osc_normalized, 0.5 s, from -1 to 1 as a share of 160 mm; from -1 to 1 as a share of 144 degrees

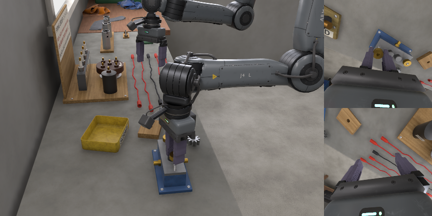R 460 -46 1030, 2 15 -99, 80 -60 -7, 94. L 369 420 962, 0 1 -100, 48 -88 -1, 28. Base. Camera 385 1055 1465, 3 -87 -50, -100 -3 0

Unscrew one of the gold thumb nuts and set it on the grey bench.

[0.000, 0.000, 0.000, 0.000, 0.000, 0.000, -1.00, -0.026, 0.156, -0.063, -0.002, 0.002, -0.337, 0.62, 0.000, 0.000, 0.000]
